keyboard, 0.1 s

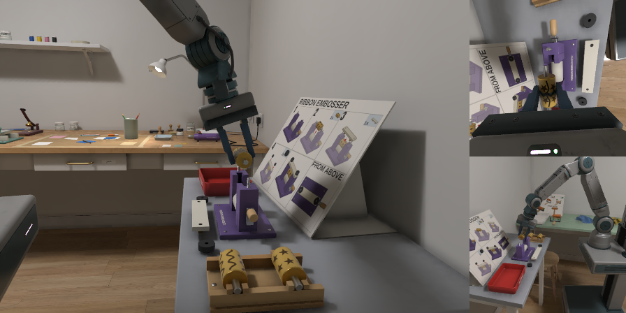R 17 129 658, 32 95 3, -94 32 -13, 33. Camera 274, 1 20 98, 100 -3 0

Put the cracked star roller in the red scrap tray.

> a4 r1 w20 x19
